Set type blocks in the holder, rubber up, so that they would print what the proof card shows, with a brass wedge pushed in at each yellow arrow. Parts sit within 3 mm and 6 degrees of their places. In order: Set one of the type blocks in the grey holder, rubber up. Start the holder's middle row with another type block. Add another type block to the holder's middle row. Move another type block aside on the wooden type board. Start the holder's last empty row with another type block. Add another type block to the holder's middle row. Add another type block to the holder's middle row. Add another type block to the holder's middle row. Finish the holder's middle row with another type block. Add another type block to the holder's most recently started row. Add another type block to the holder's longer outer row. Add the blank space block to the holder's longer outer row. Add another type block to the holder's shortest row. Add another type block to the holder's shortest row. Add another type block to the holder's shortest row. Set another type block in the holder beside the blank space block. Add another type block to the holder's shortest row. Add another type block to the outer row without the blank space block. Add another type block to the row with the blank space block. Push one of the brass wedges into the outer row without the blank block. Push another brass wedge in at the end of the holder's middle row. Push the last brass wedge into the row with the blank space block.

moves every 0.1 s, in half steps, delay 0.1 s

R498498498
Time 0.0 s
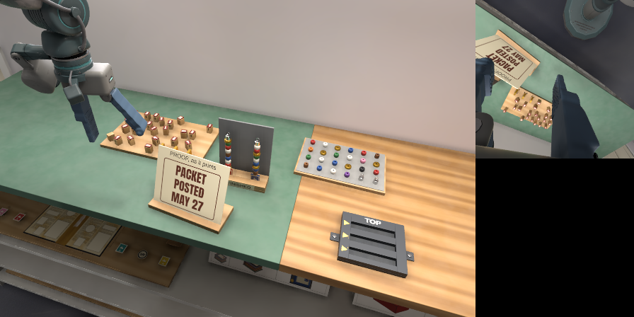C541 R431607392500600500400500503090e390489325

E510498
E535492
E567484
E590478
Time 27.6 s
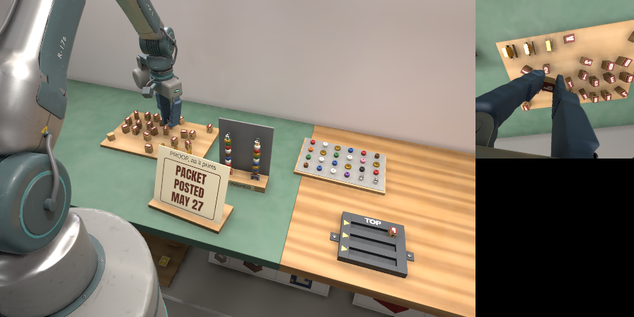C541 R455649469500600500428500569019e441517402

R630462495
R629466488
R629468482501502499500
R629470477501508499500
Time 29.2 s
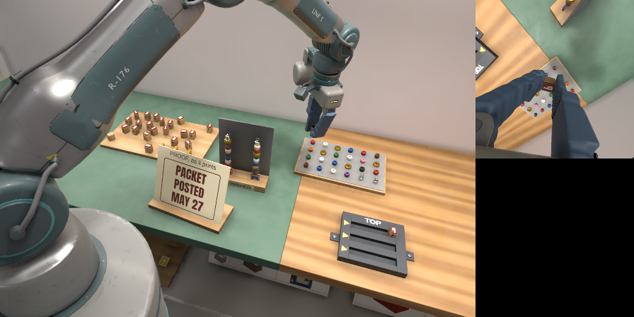C541 R558632432498600507476493597019e493521376

R586510398504534499500
R579516393504532499500
R574520390502532498500
R568528388502532498500
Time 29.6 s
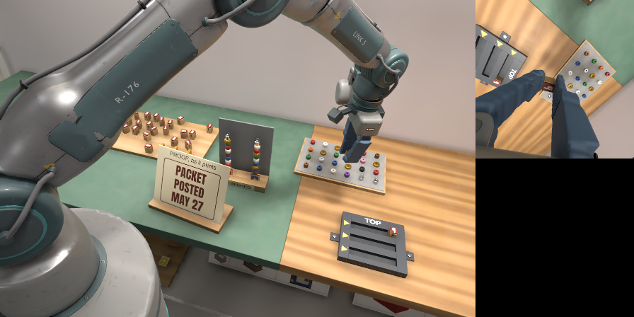C541 R576635411500599511500489599019e502523365

R563534386504530498500
R554540385504526498500
R549546386502524500500
R537554395502520500500
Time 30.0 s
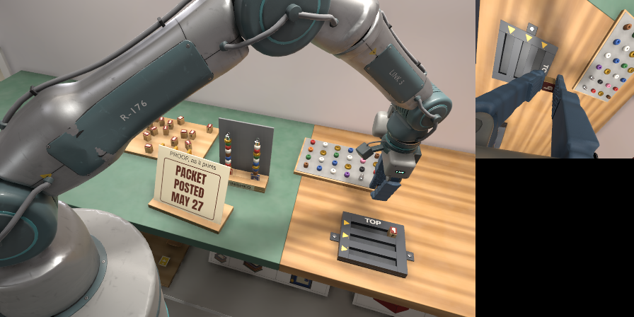C541 R589643387502599513521487597019e511527353

R530558409501516498500
R518558435499510498500
R508552462499506498500
R502542485
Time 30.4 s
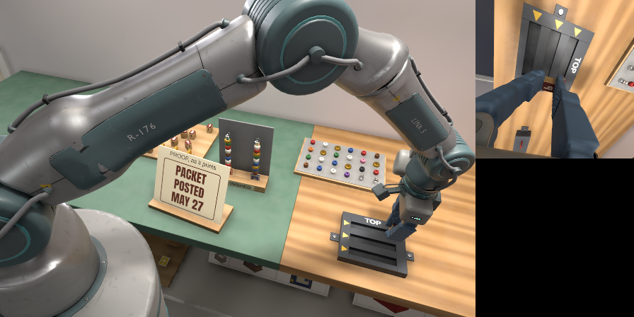C541 R595656371504599514530486594019e517534344

R498530494
R497512499
R497502499
hold
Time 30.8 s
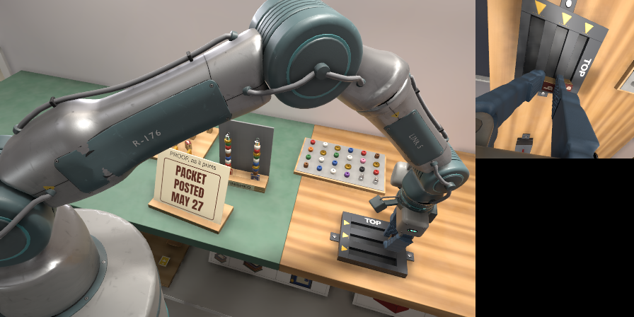C541 R595662370505599514531486594019e519538344

hold
hold
hold
R495496497
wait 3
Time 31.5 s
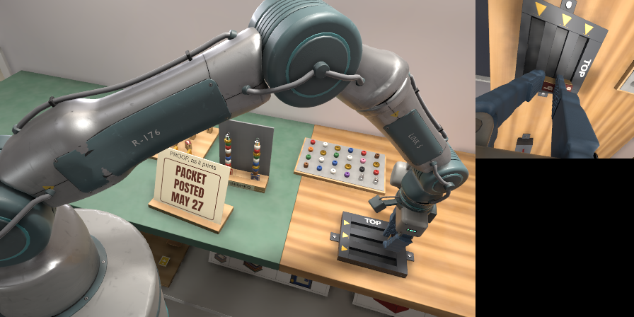C541 R595661370504599514531486594019e519538344

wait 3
R500506500
R503514501503500501500
R502514499
R501506497502500499500
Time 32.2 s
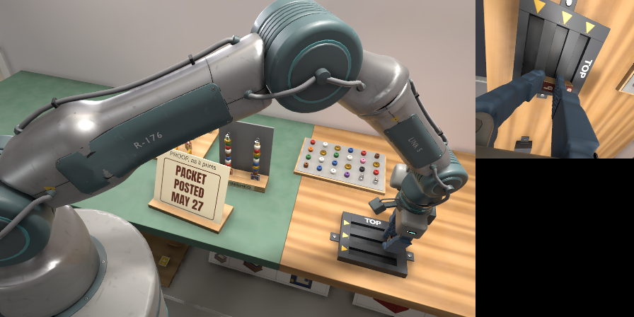C541 R595664370504599514531485594019e520539344

R497502497
R496502495
R497504497494500502500
R499504498487500504500
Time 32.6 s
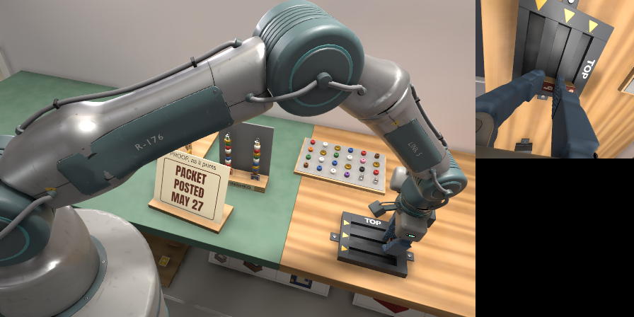C541 R595665369504599515531485594019e521540343

R500504500481500506500
R504500499483500506500
R504500499490500501500
R504498499496500499500
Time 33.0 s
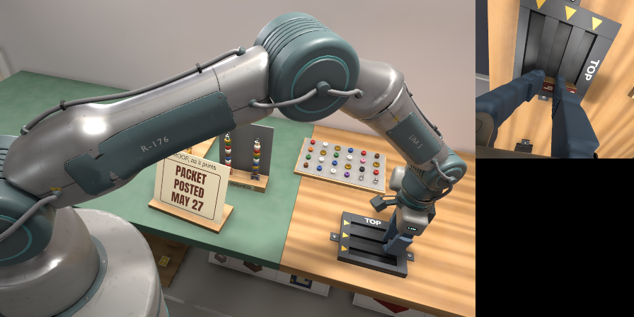C541 R596666369500600503531498595019e521545347

R501498497
hold
hold
hold
R497496499500500500510
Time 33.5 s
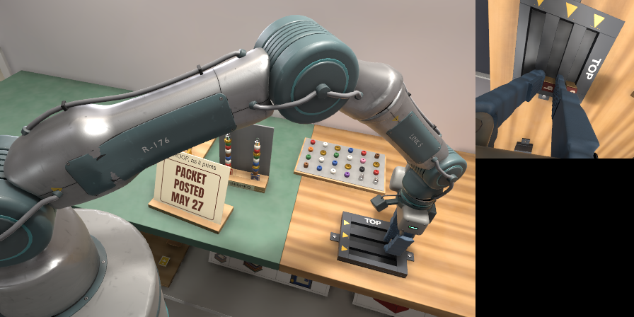C541 R597666369500600502531499595019e522546348

R497496499500500500507
R498498501
R498498501
hold
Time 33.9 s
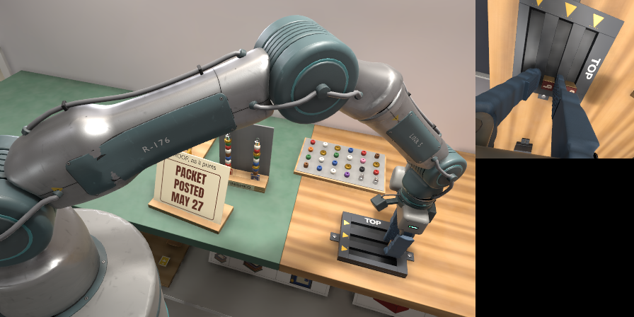C541 R597666370500600501531499595026e522546348

hold
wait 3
R497480499
R497462503
R495448516
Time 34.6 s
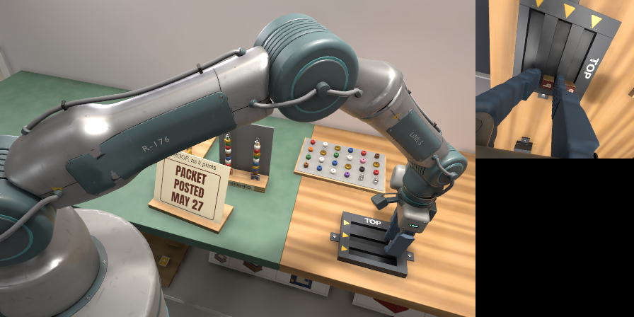C541 R597664370500600501531499595026e521546348

R490446533
R481446563
R468446590
R458452609
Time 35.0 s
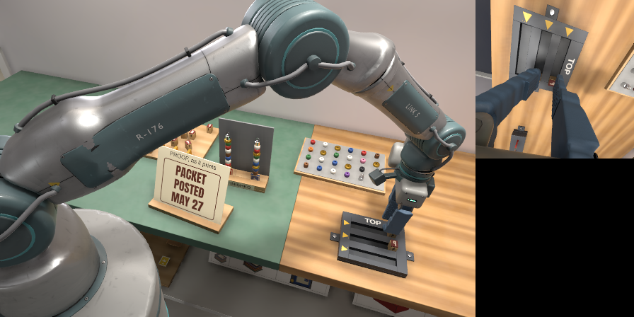C541 R594654380500600502531499595026e518539351

R452454612500502500500
R446460612
R440462611
R433468609501502502500
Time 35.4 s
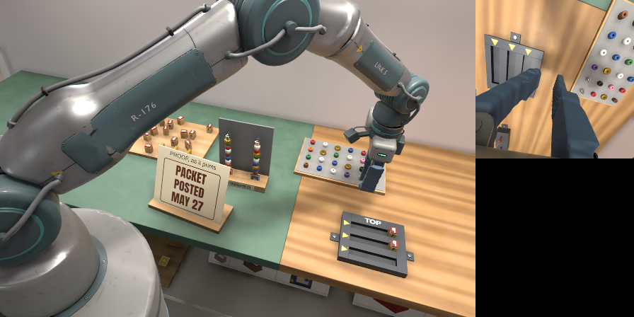C541 R584645404500600501532499595026e511534363

R431470608
R426472604
R419474602502502499500
R413478598
